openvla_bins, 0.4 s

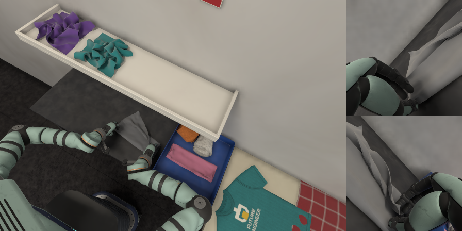R -115 182 961, 0 23 97, 47 -86 20, 16, tips 13 25 104, 18 54 105, 4 54 105. L -308 79 986, 1 23 97, -47 86 -20, 11, tips 13 -28 104, 18 -51 106, 4 -52 105. Base. Camera 1776, 12 -45 -89

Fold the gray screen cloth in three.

122 139 121 111 119 130 78 128 128 128 128 129 128 128 129 128 121 139 121 112 119 131 70 128 130 128 128 125 128 128 125 128 128 128 128
